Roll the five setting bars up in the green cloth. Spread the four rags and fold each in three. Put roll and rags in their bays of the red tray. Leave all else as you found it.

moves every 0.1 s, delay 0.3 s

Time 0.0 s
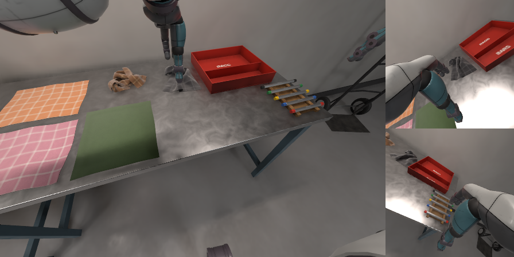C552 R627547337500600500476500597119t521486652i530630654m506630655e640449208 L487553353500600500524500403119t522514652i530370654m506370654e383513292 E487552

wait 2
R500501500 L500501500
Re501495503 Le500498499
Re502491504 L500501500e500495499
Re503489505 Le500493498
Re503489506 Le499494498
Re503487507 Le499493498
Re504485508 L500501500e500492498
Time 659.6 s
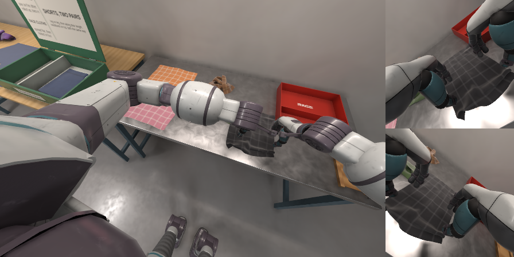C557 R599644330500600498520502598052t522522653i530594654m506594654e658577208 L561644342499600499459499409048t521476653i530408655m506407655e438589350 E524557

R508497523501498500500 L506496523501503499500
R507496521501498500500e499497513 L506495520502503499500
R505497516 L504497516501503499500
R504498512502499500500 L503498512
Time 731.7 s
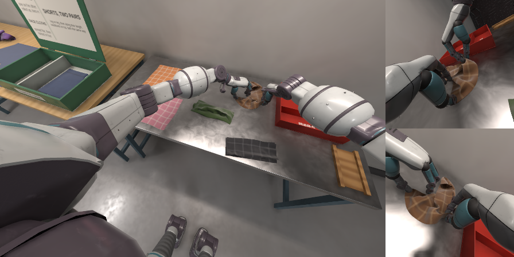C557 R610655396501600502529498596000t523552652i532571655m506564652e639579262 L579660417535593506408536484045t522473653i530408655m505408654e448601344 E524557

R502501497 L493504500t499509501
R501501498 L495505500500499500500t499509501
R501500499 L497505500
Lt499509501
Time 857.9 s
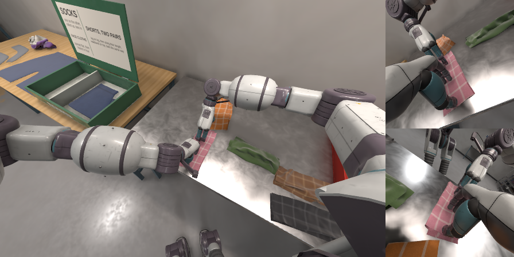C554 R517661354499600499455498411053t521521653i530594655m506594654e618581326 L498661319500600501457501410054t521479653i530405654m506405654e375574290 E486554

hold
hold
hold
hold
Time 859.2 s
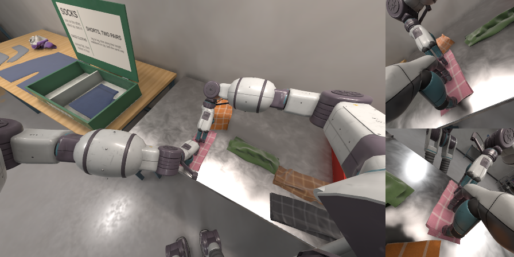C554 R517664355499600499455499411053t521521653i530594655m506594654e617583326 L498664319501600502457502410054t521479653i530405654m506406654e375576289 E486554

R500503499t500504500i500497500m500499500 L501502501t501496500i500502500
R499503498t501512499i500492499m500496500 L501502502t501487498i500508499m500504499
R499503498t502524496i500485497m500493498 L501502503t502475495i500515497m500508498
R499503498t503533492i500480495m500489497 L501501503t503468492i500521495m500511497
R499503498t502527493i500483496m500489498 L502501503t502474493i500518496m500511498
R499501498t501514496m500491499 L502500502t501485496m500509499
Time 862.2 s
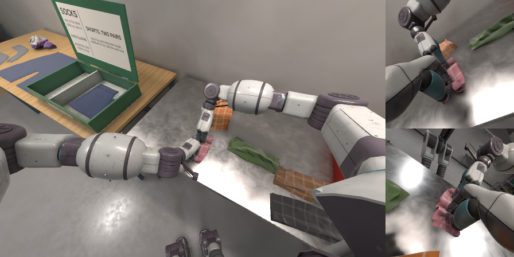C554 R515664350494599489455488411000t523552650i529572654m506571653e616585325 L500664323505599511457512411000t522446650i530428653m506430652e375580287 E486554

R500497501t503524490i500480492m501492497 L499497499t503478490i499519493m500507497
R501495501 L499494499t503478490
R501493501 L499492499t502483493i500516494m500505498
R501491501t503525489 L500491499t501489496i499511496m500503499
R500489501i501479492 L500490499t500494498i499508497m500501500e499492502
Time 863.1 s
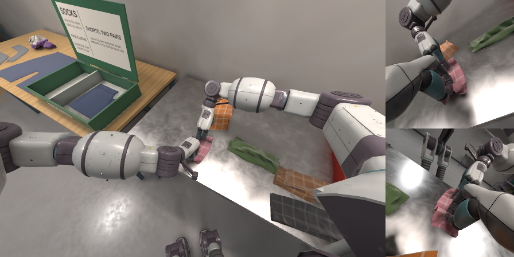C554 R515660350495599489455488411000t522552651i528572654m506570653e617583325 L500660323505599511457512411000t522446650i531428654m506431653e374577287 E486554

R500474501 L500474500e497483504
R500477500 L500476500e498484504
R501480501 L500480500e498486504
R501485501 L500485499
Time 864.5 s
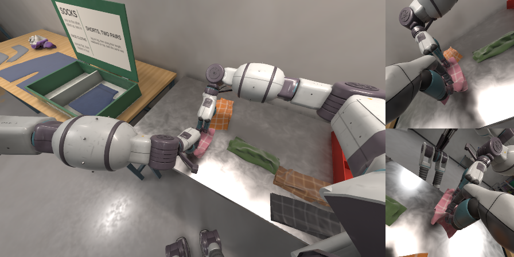C554 R515642351494599489455488411000t523551651i531571654m505569653e620576326 L500642322505599511457512411000t522446651i530428654m506430653e372566290 E486554

R505490503500511500500e515491492 L493491510500511500500t501491497i499510497m500503499e488474495
R505490503500513500500 L492490512500513500500e489469495
R504489503500514500500 L492489514499514499500t502488495i499512496m500504498e490467495
R504489502500514501500 L492488514499514499500t502484494i499514495m501505498e492465496
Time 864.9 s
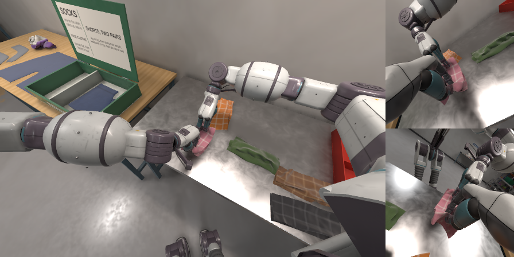C554 R516639352494599489447488416000t523551651i531571654m505569653e623575324 L498639324506599510449512415000t522446651i530428654m506431653e369560288 E486554

R504488502500514501500 L492488515499514500500t503481492i500516494m501506497e496462499
R504487502501514500500 L492487515500514500500t503478490i500518492m501507497e500459501
R504488502500514500500 L493489514500514500500t503475488i499521491m500508496
R503490501500513501500i498480491 L494490513499513499500
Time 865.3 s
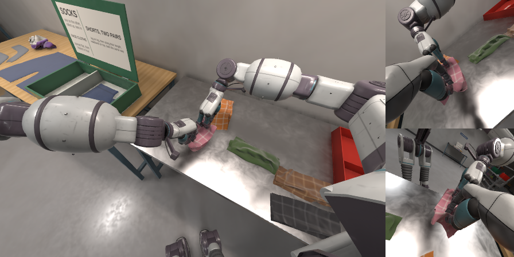C554 R518635353492599491434488426000t523551651i531571654m505569653e630571321 L495635329508599509435512425000t522446651i529429654m506431653e365547287 E486554

R502491501500511501500 L495490513499511499500
R502492501500510500500 L495491512499509500500
R501493501500508500500 L496494509500507500500
R501495501501505500500 L498495506500505500500
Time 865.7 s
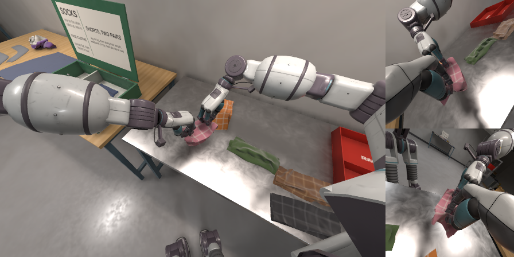C554 R519630354490599493419488443000t523551651i531570654m505569653e636568316 L492630335510599507420512442000t521446651i528429654m506432653e366530288 E486554

R500498500 L499498503t504478490i501519492m501506497
R500499500500501501500 L500499501499501501500t503484494i502515495m501504499
L500501500t502491497i502510497m501502500
Lt502492497
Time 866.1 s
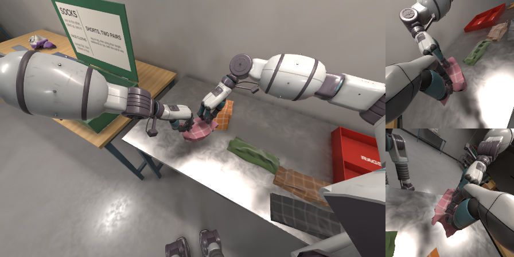C554 R520627354490599494413488452000t523551651i532570654m505569653e639566313 L491627339511599506414513451000t521446651i528428654m505432653e371517290 E486554

Lt501491497
B500499499
B500497495
R500500500 B499493489
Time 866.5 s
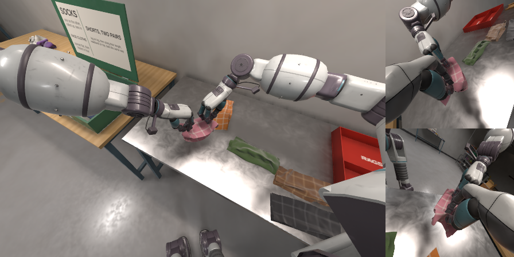C554 R520627354489599494413487453000t523551651i532570654m505569653e640566313 L491627340510599505413512451000t522447651i530429655m506432654e373513291 E486554

L501500500 B499489482
B498485475
B498482470
B497478465
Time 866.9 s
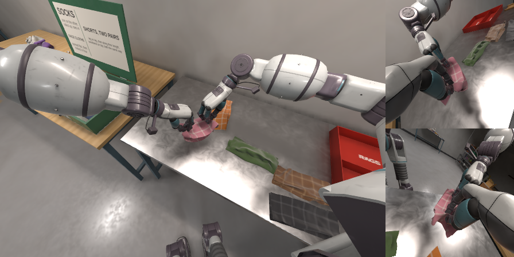C554 R520627354489599494413488453000t523551651i532570654m505569653e642566312 L491627340510599505413512451000t522447651i530429655m506432654e375513292 E486554

B497475460
B497473454
B496470450
B495468446
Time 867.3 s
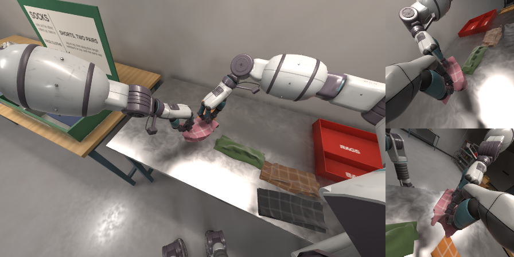C554 R520627354489599494413488453000t522551651i532570654m505569653e640566313 L491627339510599505413512451000t522447651i530429655m506432654e373513291 E486554

L501500499501500500500 B495465443
L501499499 B495464440
B495462437
B494461435
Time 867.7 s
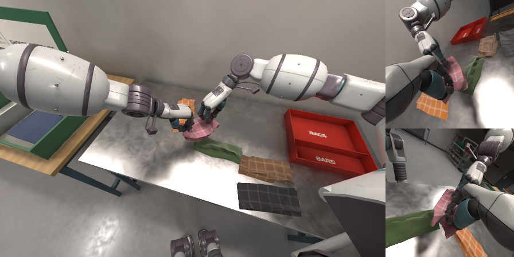C554 R520627354489599494413488453000t522551651i532570654m505569653e644566310 L491627339510599505413512451000t522447651i531429655m506432654e377513294 E486554

B494460434
B494460434
B494460434
B494460434
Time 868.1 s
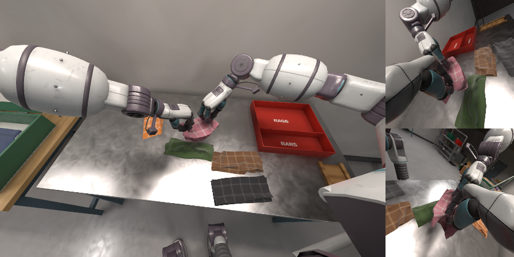C554 R520627354489599494413487453000t522552651i532570654m505569653e640566312 L491627339510599506413512451000t522447651i531429655m506432654e373514291 E486554

B494461435
B494462437
B495464440
B495466443
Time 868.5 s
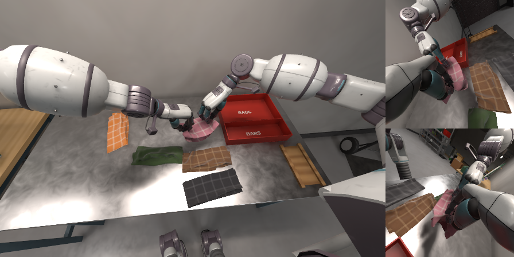C554 R520627354489599494413487453000t522552651i532570654m505569653e640566312 L491627339510599506413512451000t522447651i531429655m506432654e372514291 E486555

B495468446
R499500500500500499500 B496469449
B497472454
B497475459
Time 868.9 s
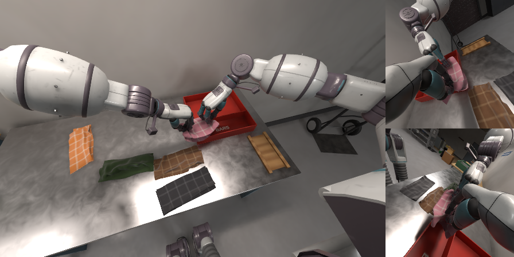C554 R520627354489599494413487453000t522552651i532570654m505569653e640566312 L490627339510599506413512451000t522446651i531429655m506432654e372514291 E486555

B497478464
R498499499 B498482470
B499486476
L498500500500500499500 B499489481
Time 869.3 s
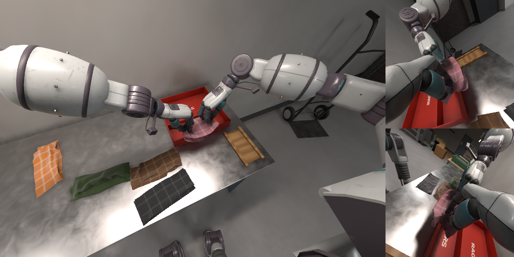C554 R520627354489599494413488453000t521552651i532570654m505569653e639566313 L490627339510599506413512451000t522446651i531429655m506432654e372514291 E486554

B499492487
L499500500
hold
hold
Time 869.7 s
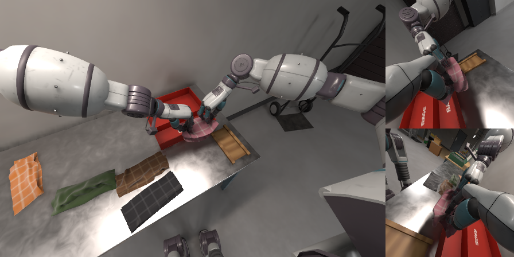C554 R520627354489599494413488453000t521552651i532570654m505569653e641566312 L490626340510599506413512451000t522446651i531429655m506432654e373514292 E486554

hold
hold
hold
hold
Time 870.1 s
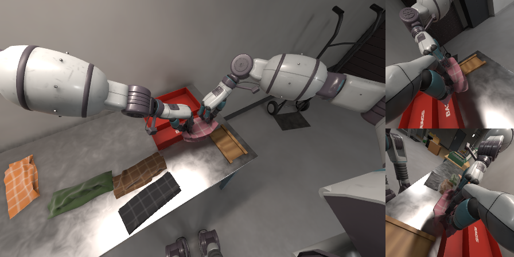C554 R520627354489599494413488453000t521552651i532570654m505569653e640566313 L491626340511599506413512451000t522446651i531429655m506432654e372514291 E486555

hold
hold
hold
R496501505 L496501505
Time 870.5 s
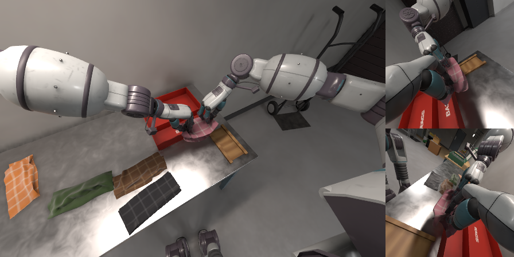C554 R520627354489599494413488453000t521552651i532570654m505569653e640566313 L491626339511599506413512451000t522446651i531429655m506432654e372514291 E486554

R492501510 L493501510
R488501516 L488501516
R484502520 L485502519
R481503524500499500500 L482503523500499500500
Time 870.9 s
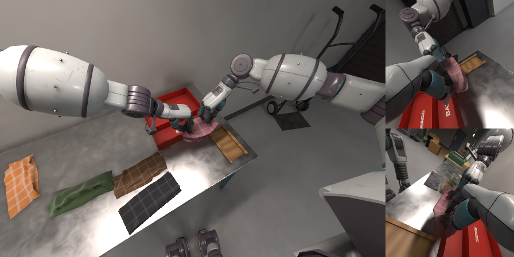C554 R519627355489599494413488453000t521552651i532570654m505569653e639567314 L490627340511599506413512451000t522446651i531429655m506432654e372514291 E486555

R479503525 L480503525
R480502525e475503519 L480502525
R482502523e477501517 L481502523
R483502522e478502516 L483502522500499501500t501489496i499511496m500503498e516485506
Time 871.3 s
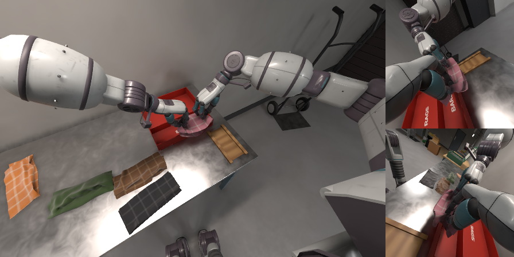C554 R513627363489599494413488452000t521552651i532570654m505569653e632570320 L484627348511599506414513451000t522446651i531429655m506432654e377506292 E486554

R483503520e488503508 L484502521t501491497i499510497e503500502
R483502520501499500500e491501506 L483502520e496506500
R482500522e476503514 L482501521e496506500
R479502525e469505516 L480503524500499500500t501487495i499512495m500504498e496508501
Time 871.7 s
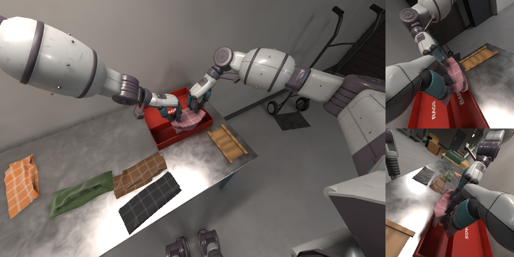C554 R505629373489599493413487452000t521552651i532570654m505569653e621571327 L476628358511599506414513451000t522446651i531429655m506432654e386496295 E486554

R476504530e464504518 L477504529t501489496i499511496m500503499e496510502
R475506532e462503518 L476506531500499500500e497512503
R475506532e462502517 L476506531t502486494i499513495m500504498e498513504
R477504529501499500500 L478504529501499500500t502482493i499515494m500505498
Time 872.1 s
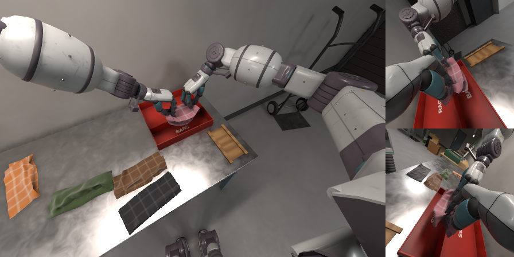C554 R499629380489599494414487451000t521552651i532570654m505569653e611573333 L470629365510599506414512450000t522447652i530429655m506432653e385498295 E486554

R479504526 L480505526t503479491i499517493m501506497
R482505522 L482505523t503476490i500519492m501507497
R485506520 L485505520t504474488i500521491m501508496
R488508517 L488508516e498515504
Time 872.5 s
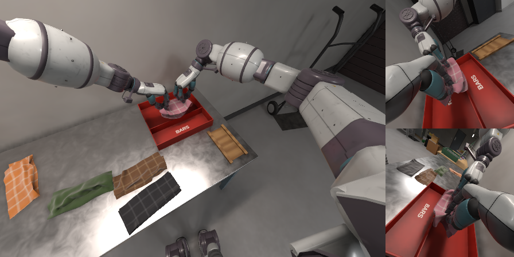C554 R488631393489599493414487451000t521552651i532570654m505569653e595574340 L460631378510599506415512449000t522447651i530429655m506432653e384503297 E486554

R490510515 L490511515t503474488i498521491e495520503
R491513513 L490514514e494524503
R490516513 L490516513e495525503
R491520512 L491519512t503477489i499519492e495528503
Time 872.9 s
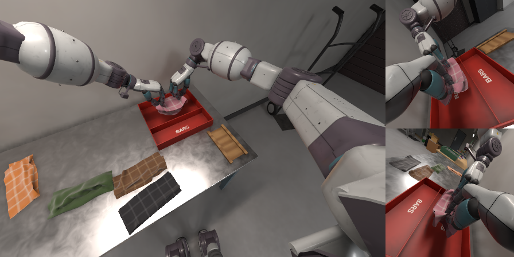C554 R480634403489599493414487450000t521552651i532570654m505569653e583575343 L452633387511599506415512449000t522446651i531430655m506432653e385508299 E486554

R492521511500501499500 L492521511t504474488i499521491e495529503
R493520510 L493520510e496528503
R495518508 L495518509501501500500e496527501
R496514506 L495514507e496522500
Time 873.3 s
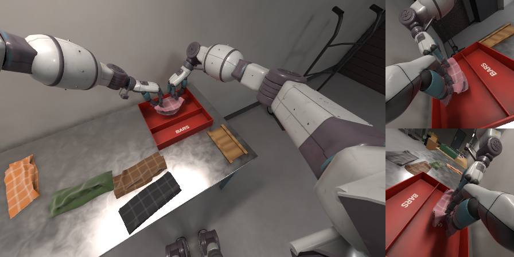C554 R477641409489599493414487450000t521552651i532570654m505569653e573577345 L448640393510599506415512449000t522446651i531429655m506432653e383519301 E486554

R497511504 L496511504m500509496e497517500
R498507501 L499507502t503475488m500508496e498510500
Lt502482492i497516494m500506497
Lt501488496i497511496m501504499
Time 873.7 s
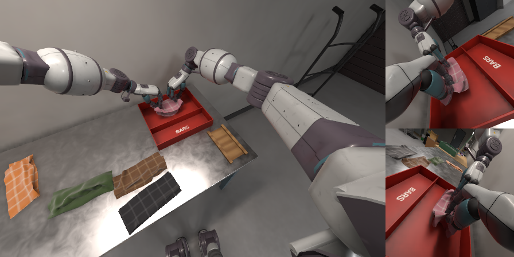C554 R475647412490599493414488451000t521552651i532570654m505569653e565579345 L446647397510599506415512450000t522446651i532430655m506432653e382529301 E486554

R501501500 Lt501491497i498510497m501503499
hold
Lt502490496i499511496
Lt502489496
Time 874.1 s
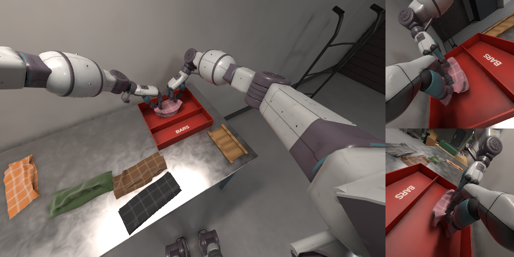C554 R474649412490599494414488451000t521552651i532570654m505569653e564580345 L445649398510599507415512450000t521446652i530430655m506433653e381531301 E486554

R499500501
hold
L500499500499500500500
hold
